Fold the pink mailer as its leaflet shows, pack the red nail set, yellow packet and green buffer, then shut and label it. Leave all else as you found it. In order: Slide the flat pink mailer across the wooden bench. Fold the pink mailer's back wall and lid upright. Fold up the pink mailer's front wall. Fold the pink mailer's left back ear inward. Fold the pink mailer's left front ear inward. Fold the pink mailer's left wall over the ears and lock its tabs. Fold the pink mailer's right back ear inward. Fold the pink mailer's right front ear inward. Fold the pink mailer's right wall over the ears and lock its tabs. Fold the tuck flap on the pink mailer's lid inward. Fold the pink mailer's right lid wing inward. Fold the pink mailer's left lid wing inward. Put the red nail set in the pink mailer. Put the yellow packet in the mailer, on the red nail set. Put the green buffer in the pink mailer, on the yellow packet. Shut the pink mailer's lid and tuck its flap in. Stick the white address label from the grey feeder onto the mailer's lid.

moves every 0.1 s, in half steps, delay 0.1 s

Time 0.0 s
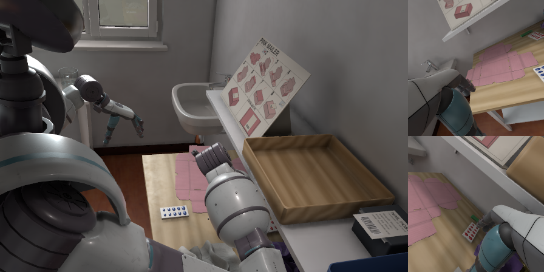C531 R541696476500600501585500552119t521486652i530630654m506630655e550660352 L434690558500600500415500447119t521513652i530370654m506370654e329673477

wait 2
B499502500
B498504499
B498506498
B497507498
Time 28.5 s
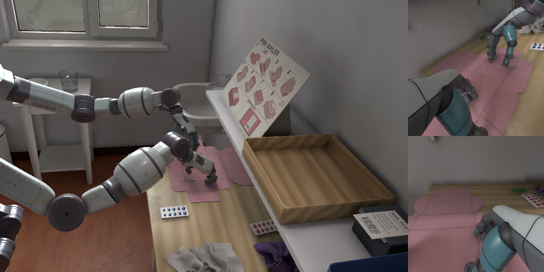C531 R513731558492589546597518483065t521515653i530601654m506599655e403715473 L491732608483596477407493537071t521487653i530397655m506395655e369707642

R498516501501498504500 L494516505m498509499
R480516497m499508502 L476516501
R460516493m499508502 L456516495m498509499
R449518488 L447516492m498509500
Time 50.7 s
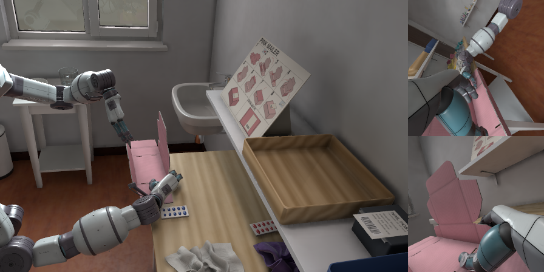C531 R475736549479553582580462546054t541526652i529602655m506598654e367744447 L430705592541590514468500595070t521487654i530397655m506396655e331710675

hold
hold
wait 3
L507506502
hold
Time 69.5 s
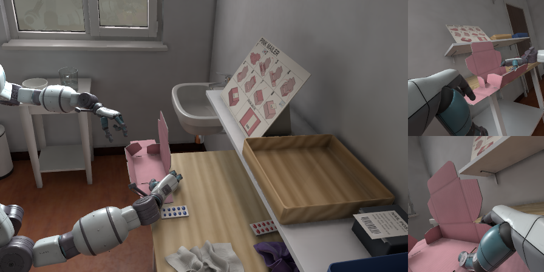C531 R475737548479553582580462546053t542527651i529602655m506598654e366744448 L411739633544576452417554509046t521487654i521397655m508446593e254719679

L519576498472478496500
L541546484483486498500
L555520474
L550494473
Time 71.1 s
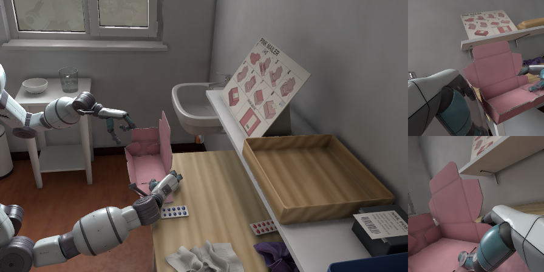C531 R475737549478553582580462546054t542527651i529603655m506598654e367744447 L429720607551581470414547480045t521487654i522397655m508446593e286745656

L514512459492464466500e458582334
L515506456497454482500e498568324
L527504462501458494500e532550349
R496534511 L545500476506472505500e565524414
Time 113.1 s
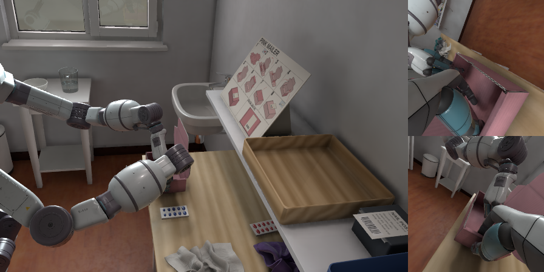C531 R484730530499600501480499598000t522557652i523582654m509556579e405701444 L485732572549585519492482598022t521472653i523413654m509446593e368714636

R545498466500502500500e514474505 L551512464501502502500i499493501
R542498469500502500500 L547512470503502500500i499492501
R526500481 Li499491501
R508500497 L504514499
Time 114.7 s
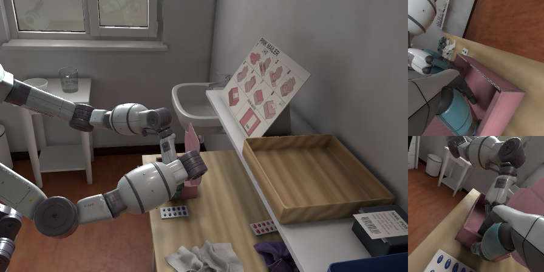C531 R492729521500600501475499597000t522557651i522586654m509556579e408695446 L494733566552584517492485599023t521471653i522410655m509446593e372713629

R505500496t500497500 Lt500494499i501508499m500500496
R505470494t500496500i500498499 Lt500501500i501500500m500500501
R507434490501502502500t500489501i499502499m500499505 Li500498500m500500502
R512414483515508506500t500481501i499507498m500498509 L497544510m500500502
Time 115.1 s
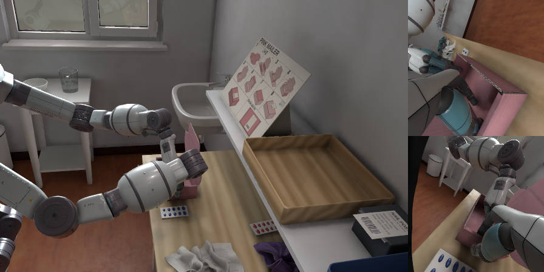C531 R492723520500600500475500597000t522553652i522590655m509556579e409693445 L495733564552584516492485599019t521469653i522414654m509446592e372713629

R518414477531516514500t499478501i499509499m500498509 Li500497501
R526420471548526521500t499483500i499507500m500500508
R532426469558534527500i500502501m500501505e484516475
R539438476555538534500t500496500i500498501m500501504
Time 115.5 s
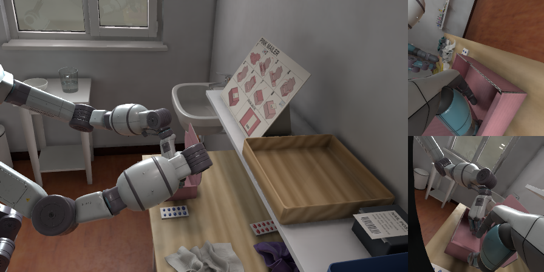C531 R495703517491596527491472596025t521531653i521598654m509554590e408692441 L494733565553583517492485599022t521472653i522412654m509446593e372713629

R547446490550540540500i500497500
R556460508543540548500i500497500
R561472522537540552500t500499500i500497500
R558478531531538552500i500497500 Li500497501
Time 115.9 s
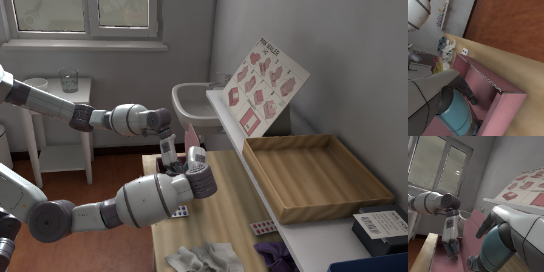C531 R504690517477575562530445578026t521528653i521595654m509554593e408695445 L494733565553583517492485599022t521472653i522412654m509446593e372713629

R548486537527532542500i500497500
R524500552517520522500i500497500 Li500497502
R504512562508508504500i500497500e492528516
R496516558508500487500i500497500e492528519
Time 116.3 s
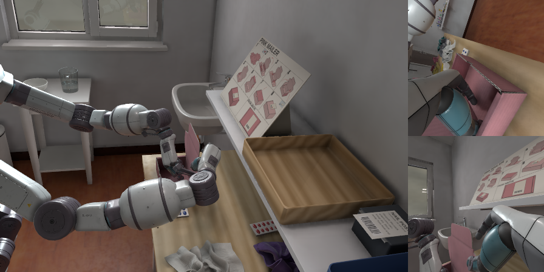C531 R511686525473559576556445562025t521528653i522592655m509554593e408698449 L494733565553583517492485599022t521472653i522412654m509446593e372713629

R495514544513494470500i500497500e492530526 Li500496501
R496510521520490453500
R495508504524488439500i500499500
R490508497526486431500
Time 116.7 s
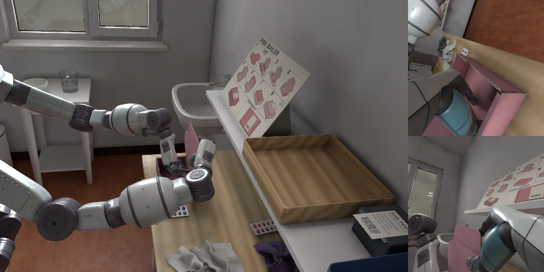C531 R508687534485555582535425556024t521528653i522589655m509554593e406706456 L494733565553583517492485599022t521472653i522412655m509446593e372713629

R486514498523486428500
R485518496520488427500
R484526495516486428500i500499500 Li500495500
R485538496514482429500t497504499i501494499m500500499e511490522
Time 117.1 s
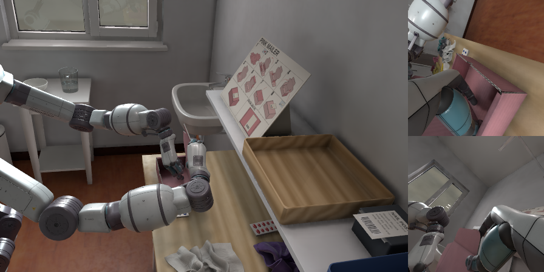C531 R505687533505543590485411543024t526528653i522591655m509554593e404711463 L494733565553583517492485599022t521472653i522412655m509446593e372713629

R489552498512480436500t496507499i502489498m500500496e518476521
R497564502506486461500t496509498i502484497 Li500496501
R505568504499496488500m500500496
R508558504496502505500t498502500i502486498m500500496
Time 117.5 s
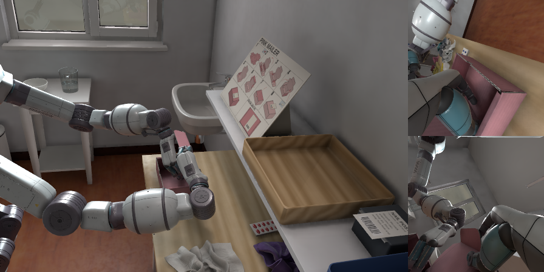C531 R502695533511532594449420533014t523538651i522590654m509554589e406709466 L494733565553583517492485599023t521472653i522411654m509446593e372713629

R508546504496504511500t499489502i501496500m499500504
R508532504496502508500i501495500
R504510499m500500503
R497484492m500500502
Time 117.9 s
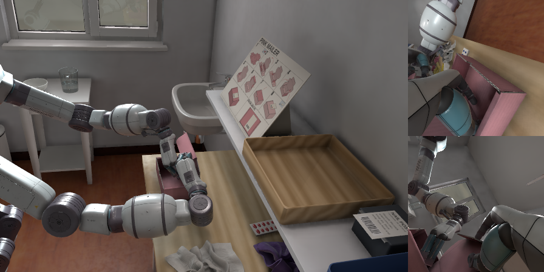C531 R503700533512533594453418534023t522529653i522591655m508554592e405711465 L494733565553583516492486599023t521472653i522412654m509446593e372713629

R493466480i501495500
R500464453498498504500i500495499
R509470426499498508500i500495499
R514476409497500510500
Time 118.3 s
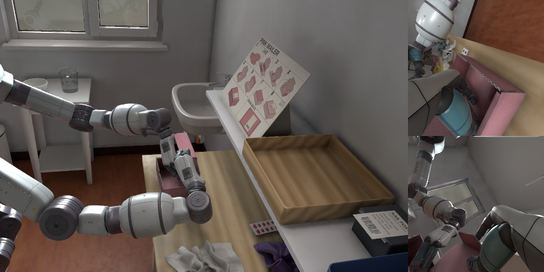C531 R501693528511534593454419535023t522528653i523588655m508554593e404711462 L494733565553583517492485599023t521472653i522411654m509446593e372713629

R512480413497500510500i499500500e507470452
R509490446498500507500i500502500 Li500496502
Ri500503500
R508506504
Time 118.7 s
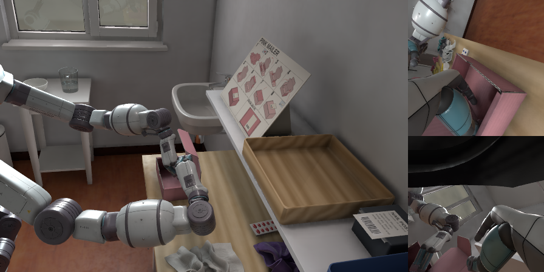C531 R502688510509536593458417536022t522527653i522586654m508554593e405706453 L494733565553583517492485599022t521472653i522412655m509446593e372713629

R508506504
R508508501499502506500t500501500
R518516501495512526500t500504500i500496500
R530522503492524549500i501493500 Li501495500
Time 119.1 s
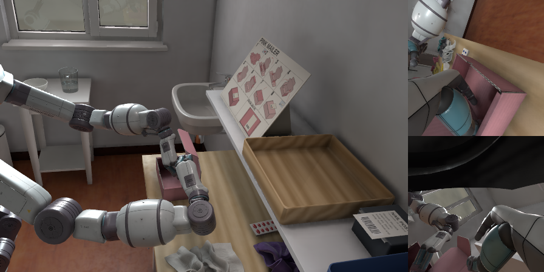C531 R503688511509537592462415538023t522528653i523588654m508554593e404707452 L494733565553583517492485599022t521472653i522412655m509446593e372713629

R535526504488530561500t500504500i501492500
R537526502486532565500t500503500i500497500
R537524502488534567500t500503500i500497500e468520454
R537526502486536568500t500503500
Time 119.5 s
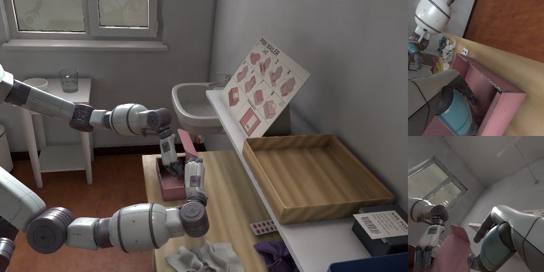C531 R509693511508550586511414549015t522533653i523581654m508554593e398712445 L494733565553583517492485599023t521472653i522412654m509446593e372713629

R538526501486538571500t500503500
R540526503486538571500i500498500
R540526503486538568500t500511497i501490497m500500497
R540526503486536568500t500501500i500500501m500501500
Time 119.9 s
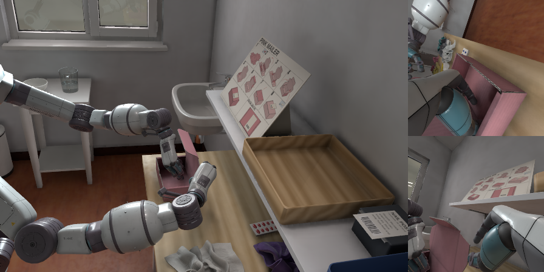C531 R516698512499562578563440548010t522536653i524579654m508554593e396709436 L494733565553583517492485599023t521472653i522412654m509446593e372713629

R540526503485536566500t500505499i500497499m500500499
R540528503485534564500t499495502i499505502m500500502e527442482
R537528510488530557500t499497501e529446498
R532530519489526546500 Li501496502
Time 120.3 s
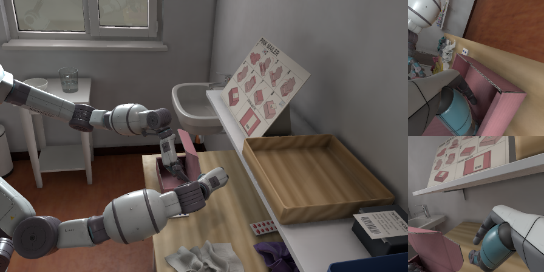C531 R522703512486566573593483533007t522539653i524577654m508554592e402697433 L494733565553583517492485599023t521472653i522412654m509446593e372713629

R518530544492516526500t500499500
R501528562
R478522547
R460514517498500501500 Li501495501
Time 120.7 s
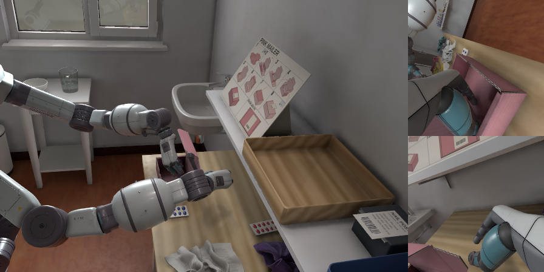C531 R523707522481567572597500525009t521537653i523579655m508554593e403697436 L494733565553583517492485599022t521472653i522412655m509446593e372713629

R452510503
R451508512
R459508528e478512474 Li501494501
R470506543e490506490
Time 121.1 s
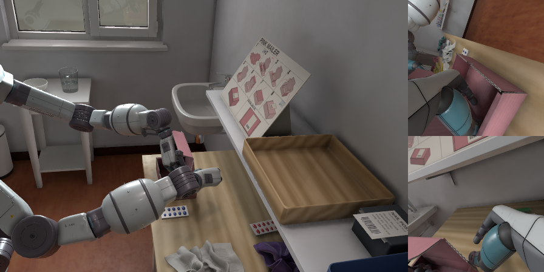C531 R514708523482567572597500525007t520539652i523579655m508554593e398700430 L494733565553583517492485599022t521472653i522413655m509446593e372713629

R482506556t503496502e502506509
R490506560t504495502
R498506541t505496502
Rt505498501 Li501494501
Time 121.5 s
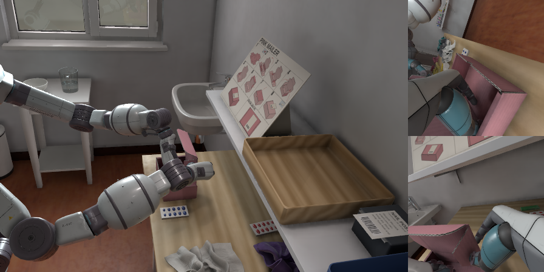C531 R508708534481567572597500525011t520536654i523579655m508554593e398702431 L494733565552583517492485599023t521472653i522412655m509446593e372713629

Li501494501
hold
Rt502502499
Rt500504499i500497500
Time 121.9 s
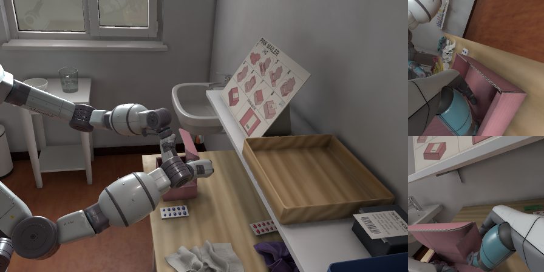C531 R508708535481567572597501525013t522534654i523579655m508554593e398702431 L494733565552583517492485599023t521472653i522412655m509446593e372713629

Rt499504499i501494500
Rt499508498i501493498
Rt501522494i503481493m500500497
Rt503528491i504476490m500499496
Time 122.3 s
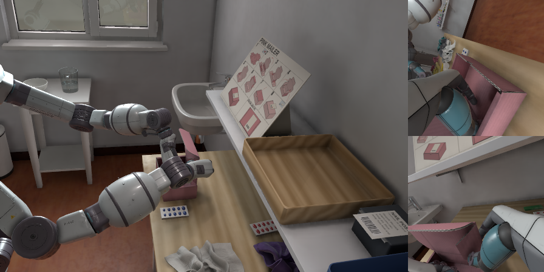C531 R508708535481567572597501525008t521537653i524576655m508554593e398702431 L494733565552583517492485599023t521472653i522412655m509446593e372713629

Rt503517495i503485495
Rt502508498m500500496
Rt501505498i501491497m500500496
Rt501507498i501490497m500500496
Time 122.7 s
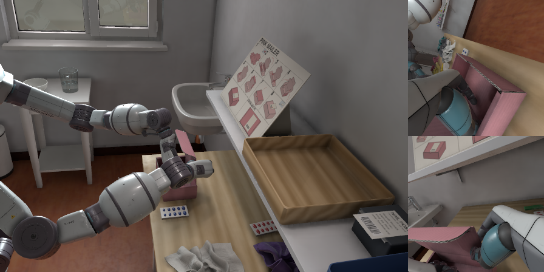C531 R508709535481567572597501525000t522548651i525569653m508554588e398702431 L494733565552584517492485599023t521472653i522412655m509446593e372713629

Rt502508498m500500496
Rm500500496
Rt502509497i502489496m500500496
Ri502488496m500500496
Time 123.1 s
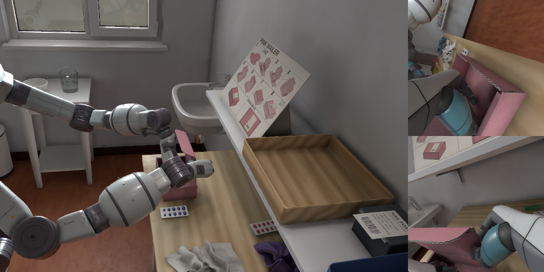C531 R508708535481567572597501525000t522548652i525569653m509554583e398702431 L494733565552584517492485599023t521472653i522412655m509446593e372713629

Rm500501497
hold
Rt503510497m500502499 Li501494502
hold
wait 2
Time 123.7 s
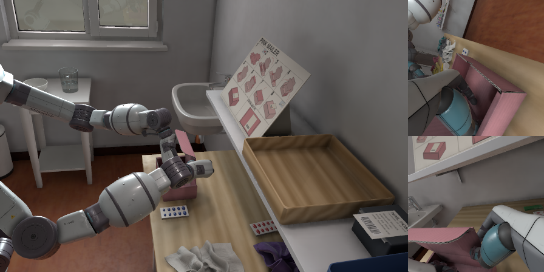C531 R508708535481567572597501525000t522547652i525568654m509556579e398702431 L494733565552584517492485599022t521472653i522412655m509446593e372713629

hold
R506504501502500499500t502505499i501494498
R507504500t500500499i500499500
R510500487t500499500i500501500
R512496473
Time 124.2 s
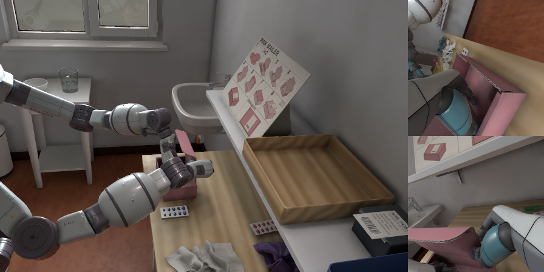C531 R508708534482567572597499525000t522545652i524570654m509556579e398702431 L494733565552583517492485599023t521472653i522412655m509446593e372713629

R515494454t501500500i500500499
R516492441i500500499
R516490435t500497500i499504500 Li501494500
R516492441t499494501i499507501m500501504 Li502494500
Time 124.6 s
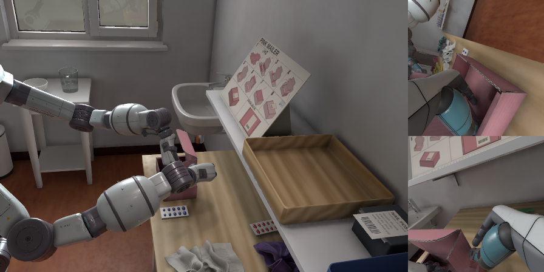C531 R511705522482567572597499525000t522545652i524571653m509556579e397700426 L494733565553583517492485599023t521472653i522412655m509446593e372713629

R512496466t499494501i499506501m500498508
R507504490t499495501i499504501m500496508
Ri500502501m500499507
Rt500498500i500502500m500502505
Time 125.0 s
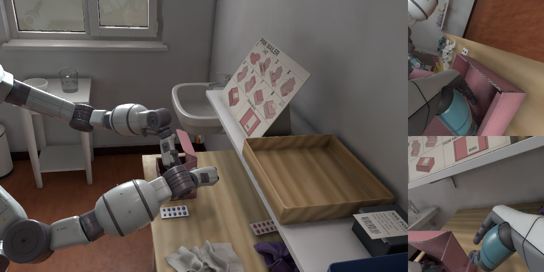C531 R511704517482567572597499525007t521539653i523578655m509553587e396699425 L494733565552583517492485599023t521472653i522411654m509446593e372713629

Ri500501500m500502504
Rt500499500 Li501495502
Rm500499502
hold
Li502494502
Rm500500501
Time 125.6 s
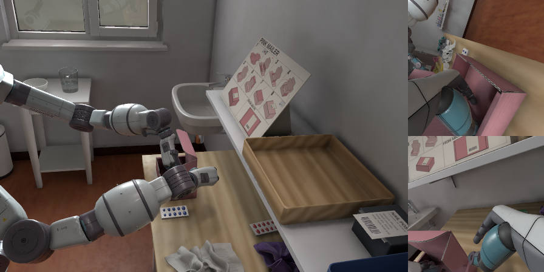C531 R511704518482567572597499525010t521537653i523580655m509554593e396699425 L494733565552583517492485599023t521472653i522412655m509446593e372713629

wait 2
R494510489486474478500t500496500i499504500 L493520498509498508500t500497500i501502500
R479512478471448454500t500492500i499507500 L486492491509494508500t500496500i501505500
R471508474464436445500t500491500i499508500e506478491 L468454487t500496500i501506500
R464502472462434443500 L448418491t500496500i500506500
